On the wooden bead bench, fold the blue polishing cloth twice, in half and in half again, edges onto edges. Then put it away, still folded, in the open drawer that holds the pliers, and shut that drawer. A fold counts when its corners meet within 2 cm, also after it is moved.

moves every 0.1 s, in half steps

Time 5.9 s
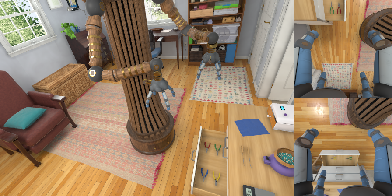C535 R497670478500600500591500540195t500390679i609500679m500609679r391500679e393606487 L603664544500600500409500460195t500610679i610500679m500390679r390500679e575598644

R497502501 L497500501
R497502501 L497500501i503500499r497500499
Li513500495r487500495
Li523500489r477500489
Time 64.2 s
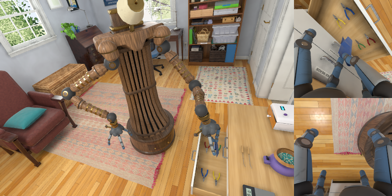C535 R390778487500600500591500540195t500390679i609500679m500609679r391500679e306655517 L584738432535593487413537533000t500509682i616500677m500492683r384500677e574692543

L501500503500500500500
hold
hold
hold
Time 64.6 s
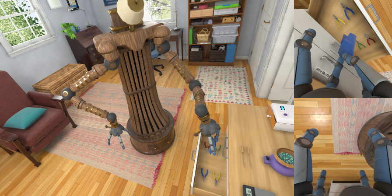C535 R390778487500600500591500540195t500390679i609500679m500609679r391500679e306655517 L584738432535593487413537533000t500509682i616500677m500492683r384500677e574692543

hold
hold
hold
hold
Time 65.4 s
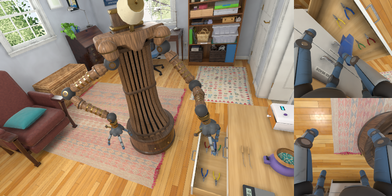C535 R390778487500600500591500540195t500390679i609500679m500609679r391500679e306655517 L584738432535593487413537533000t500509682i616500677m500492683r384500677e574692543

hold
hold
hold
hold
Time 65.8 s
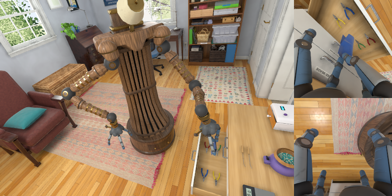C535 R390778487500600500591500540195t500390679i609500679m500609679r391500679e306655517 L584738432535593487413537533000t500509682i616500677m500492683r384500677e574692543

hold
hold
hold
hold
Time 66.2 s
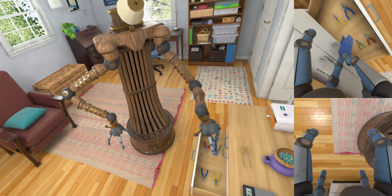C535 R390778487500600500591500540195t500390679i609500679m500609679r391500679e306655517 L584738432535593487413537533000t500509682i616500677m500492683r384500677e574692543

hold
hold
hold
hold
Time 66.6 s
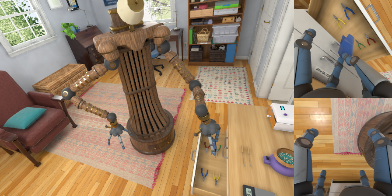C535 R390778487500600500591500540195t500390679i609500679m500609679r391500679e306655517 L584738432535593487413537533000t500509682i616500677m500492683r384500677e574692543

hold
hold
hold
hold
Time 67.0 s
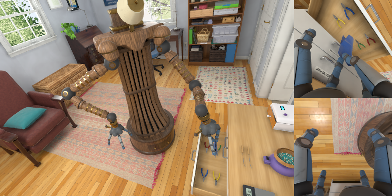C535 R390778487500600500591500540195t500390679i609500679m500609679r391500679e306655517 L584738432535593487413537533000t500509682i616500677m500492683r384500677e574692543

hold
hold
hold
hold
hold
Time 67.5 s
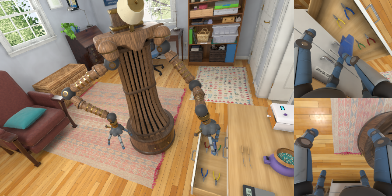C535 R390778487500600500591500540195t500390679i609500679m500609679r391500679e306655517 L584738432535593487413537533000t500509682i616500677m500492683r384500677e574692543

hold
hold
hold
L507468511501500503500
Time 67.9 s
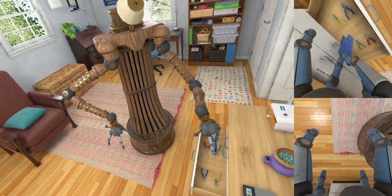C535 R390778487500600500591500540195t500390679i609500679m500609679r391500679e306655517 L584737432535593487413537533000t500509682i616500677m500492683r384500677e574692543

L514434521501500504500
L518420524501500504500
L515422526503500505500e529474494
L516424524503500505500e530470492
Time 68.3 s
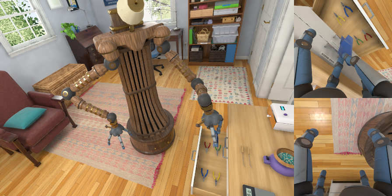C535 R390778487500600500591500540195t500390679i609500679m500609679r391500679e306655517 L588720437532594488412534533000t500509682i616500677m500492683r384500677e579689544

L518424524503500505500e526470491
L519426525503500505500e524468491
L522428524503500505500e540454494
L526434523504500508500e561432500
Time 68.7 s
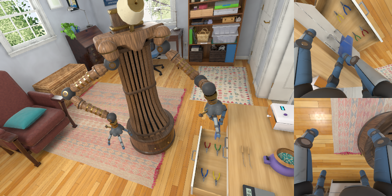C535 R390778487500600500591500540195t500390679i609500679m500609679r391500679e306655517 L592703442528595489411530534000t500509682i616500677m500492683r384500677e586682544

L528438524505500510500e570420505
L530440524505498512500e565422508
L532442525505498512500e554428508
L535446523505500512500e546432508
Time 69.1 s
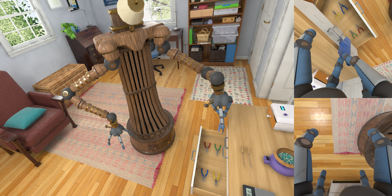C535 R390778487500600500591500540195t500390679i609500679m500609679r391500679e306655517 L599690447521598492409522535000t500509682i616500677m500492683r384500677e600666546

L534450519505500512500e539436508
L532462512503500509500e532440504
L532476504503500509500e526446504
L534488500503500509500e523446501
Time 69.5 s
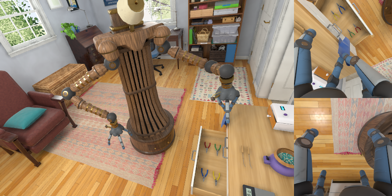C535 R390778487500600500591500540195t500390679i609500679m500609679r391500679e306655517 L606683449513599495408514535000t500509682i616500677m500492683r384500677e607654549

L533492496503500509500e521446500
L533496496503500509500e516450497
L533498494503500509500e512452495
L530502492501500509500e510456495
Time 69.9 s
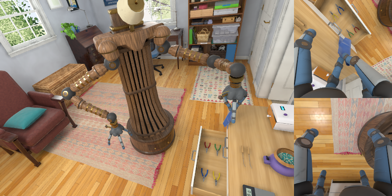C535 R390778487500600500591500540195t500390679i609500679m500609679r391500679e306655517 L613682447506600498407506536000t500509682i616500677m500492683r384500677e611643549

L527506494501500509500e509456492
L528508492501500509500e505460491
L526508491502500507500e502460488
L524512491502500507500e495476482
